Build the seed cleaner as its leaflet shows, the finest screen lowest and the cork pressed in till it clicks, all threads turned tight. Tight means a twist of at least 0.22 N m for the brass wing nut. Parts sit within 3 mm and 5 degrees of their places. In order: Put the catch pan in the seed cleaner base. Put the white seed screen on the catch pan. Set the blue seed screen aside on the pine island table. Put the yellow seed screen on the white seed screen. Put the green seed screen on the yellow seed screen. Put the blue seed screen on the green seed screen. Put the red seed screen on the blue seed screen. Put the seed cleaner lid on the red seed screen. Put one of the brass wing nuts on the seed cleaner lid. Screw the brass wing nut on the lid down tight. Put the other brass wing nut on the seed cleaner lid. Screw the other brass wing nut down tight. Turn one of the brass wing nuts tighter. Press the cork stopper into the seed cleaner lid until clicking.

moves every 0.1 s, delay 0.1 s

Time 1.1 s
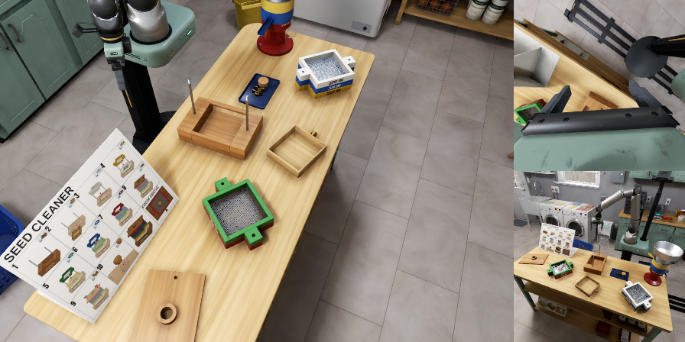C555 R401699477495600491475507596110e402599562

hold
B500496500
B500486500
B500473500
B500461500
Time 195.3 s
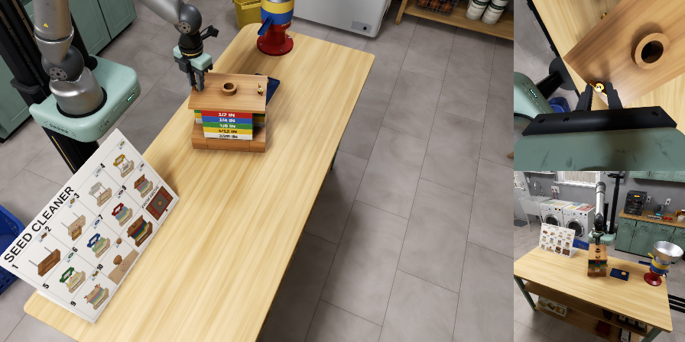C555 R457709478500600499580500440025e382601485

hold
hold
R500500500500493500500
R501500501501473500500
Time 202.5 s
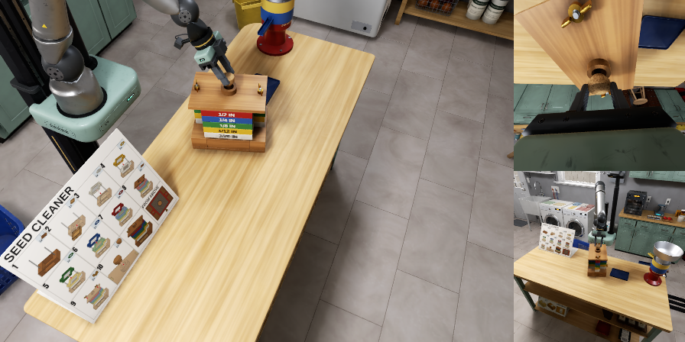C555 R483699476547587489524500597040e378600483

hold
hold
R501502500500499499500
R501504500501499499500
R501507500501499499500
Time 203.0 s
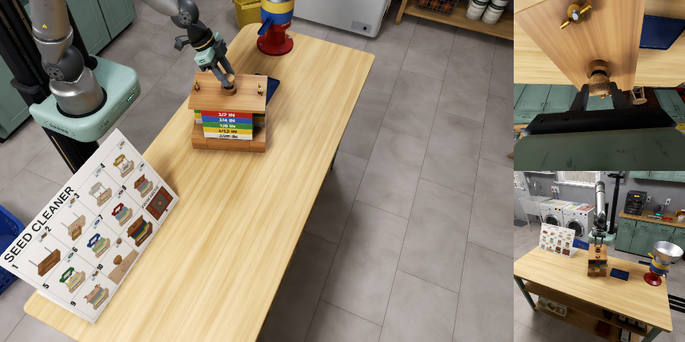C555 R483700477548587490523499597040e379600483

R500508500
R500507500
R500505500
R500503500
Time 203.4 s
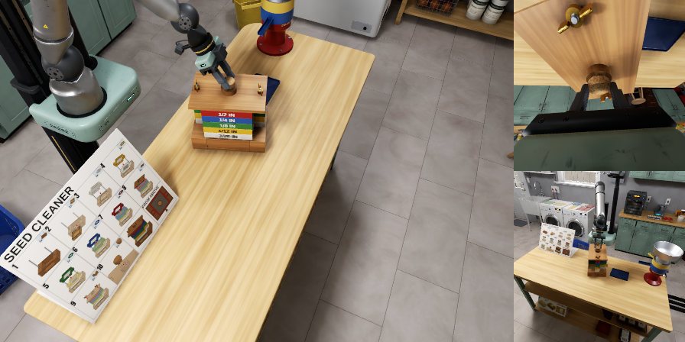C555 R483703477549587490522499598040e381601483

hold
hold
R500501500
R500502500
R500503500
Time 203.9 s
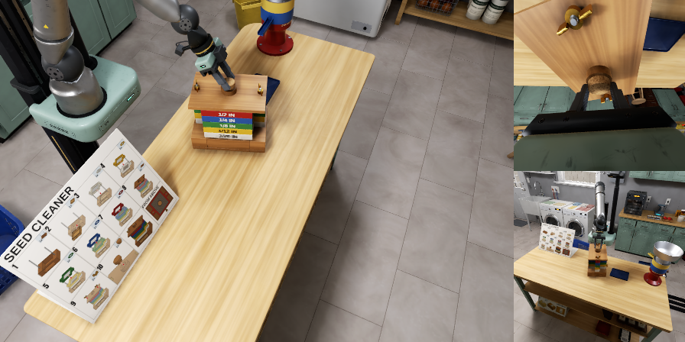C555 R483704477549587490522499598040e381601483

R500503500
R500505500
R500507500
R500509500
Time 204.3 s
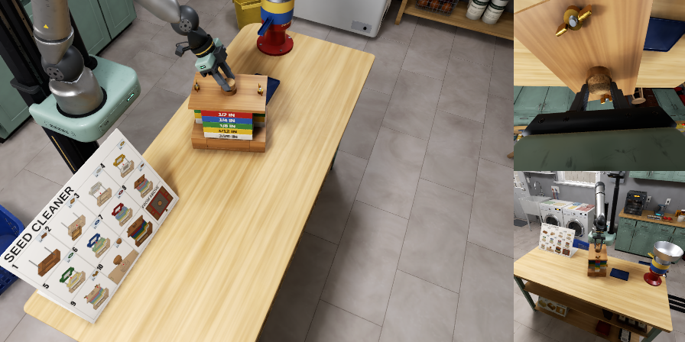C555 R483705477550586490522498598040e381601483

R500510500
R500510500
R500511500
hold
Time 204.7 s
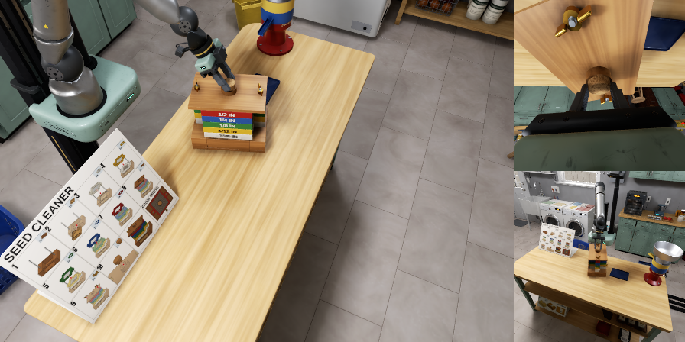C555 R483705477550586490522498597040e381601483

hold
R500509500
R500507500
R500505500
R500502500
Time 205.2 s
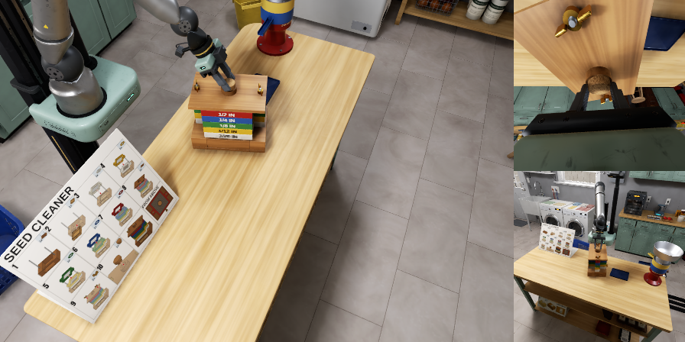C555 R484705477550586491522498597040e381601483

R500500500
R500498500
hold
hold
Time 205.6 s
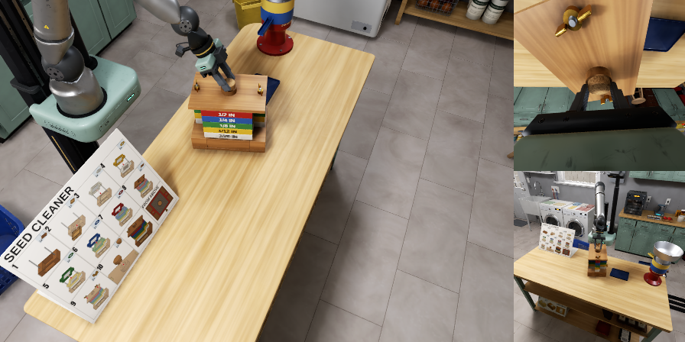C555 R484705477549587491522498597040e381601483

R500500500500500500500
hold
hold
hold
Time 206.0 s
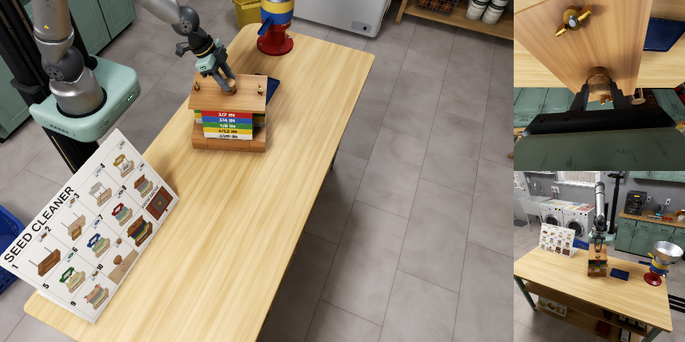C555 R484705477549587491522498597040e381601482

R500500500499500500526
hold
hold
R499500500500500500500
R498497500
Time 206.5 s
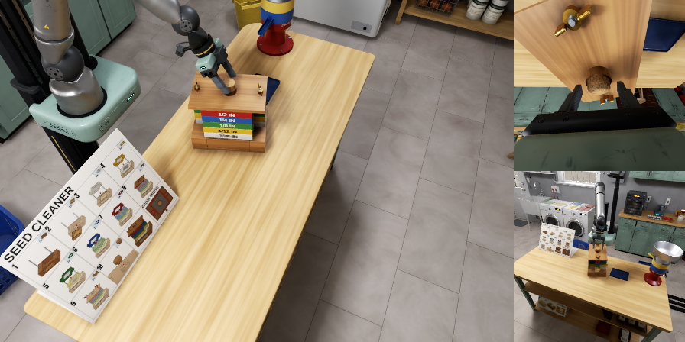C555 R484705477549587491522498597066e381601483

R496488500
R493478501
R489467503
R487460503
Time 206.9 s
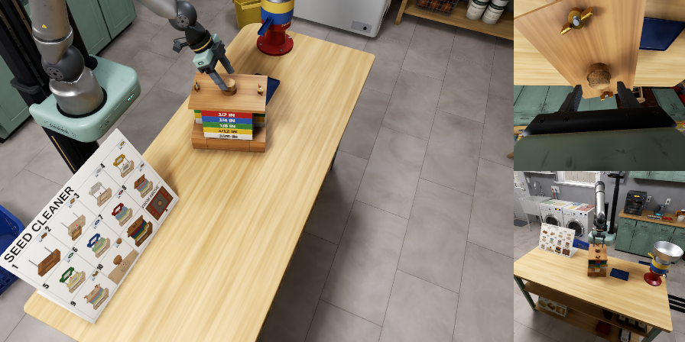C555 R482699477549587491522498597066e377600483

R487457502
R489461502
R492471502
R495482501
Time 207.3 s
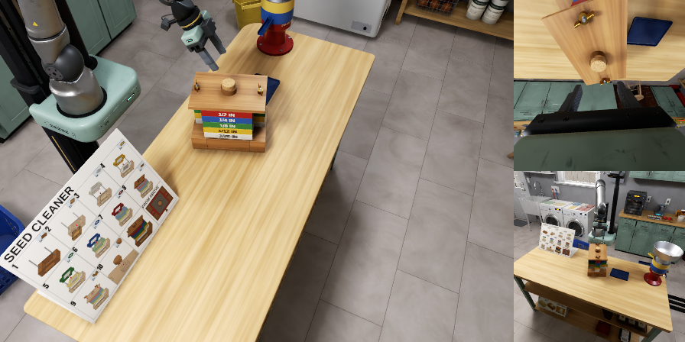C555 R476680478549587491522498597066e361598486

R499492500
hold
hold
hold
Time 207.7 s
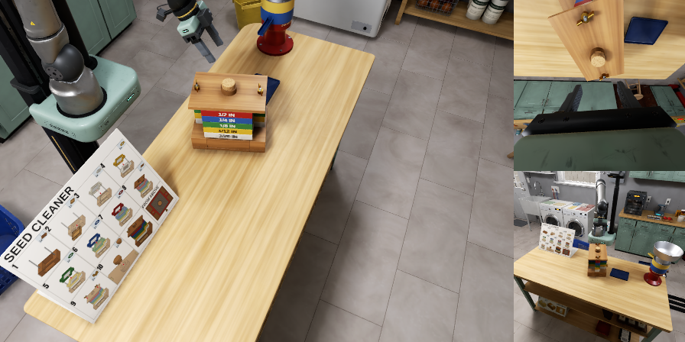C555 R475677478549587491522498597066e360598486

hold
hold
hold
hold
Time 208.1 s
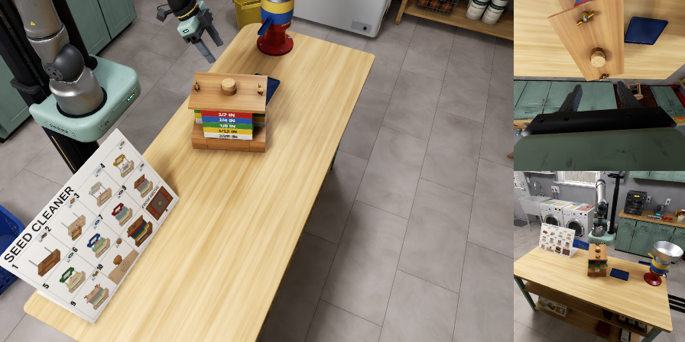C555 R475677478549587491522498597066e360597486

hold
hold
hold
hold
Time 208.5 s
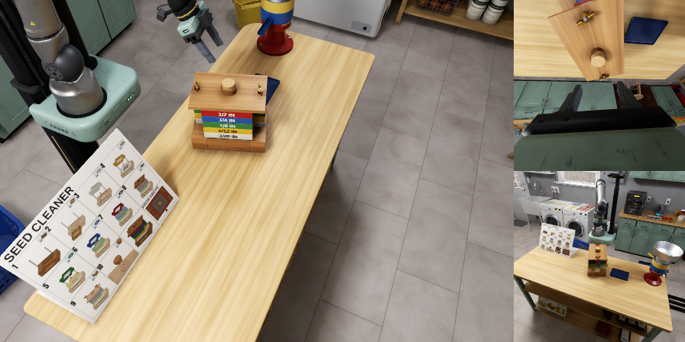C555 R475677478549587491522498597066e360597486

done
